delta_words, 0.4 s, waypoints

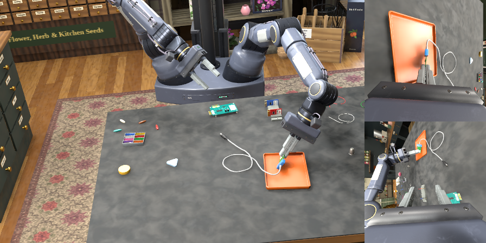R 12 874 1600, 65 58 -49, -65 76 3, 54. L 222 1005 1319, -56 79 -24, -83 -52 20, 0. Camera 1041, -5 54 84, 100 10 0

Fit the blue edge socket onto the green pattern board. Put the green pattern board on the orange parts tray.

R left 1 L right 1 down 4 tipaway 0 open 12
